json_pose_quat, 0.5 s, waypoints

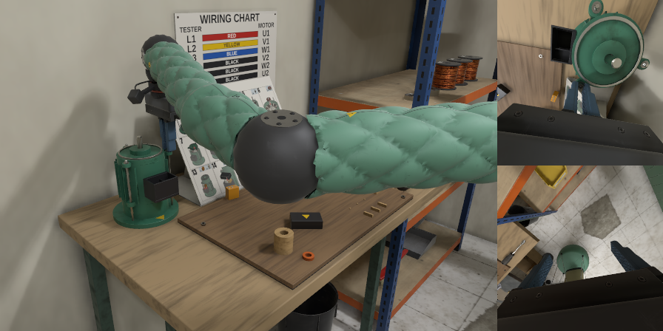R 686 -276 1133, 0 0 -100, 0 -100 0, 110. L 630 877 973, 0 -1 -100, 90 43 0, 10. Base. Camera -301 958 1296, 89 -27 -38, -29 -96 0
{"right": {"position": [0.686, -0.276, 1.133], "rotation": [0.001, 1.000, 0.000, -0.001], "gripper": 0.110}, "left": {"position": [0.630, 0.877, 0.973], "rotation": [0.001, 0.534, 0.846, -0.003], "gripper": 0.010}, "base": [0.000, 0.000, 0.000]}

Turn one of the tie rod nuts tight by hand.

{"right": {"position": [0.686, -0.277, 1.133], "rotation": [0.000, 1.000, 0.000, -0.001]}, "left": {"position": [0.625, 0.876, 0.973], "rotation": [0.000, 0.868, 0.497, 0.000], "gripper": 0.015}}
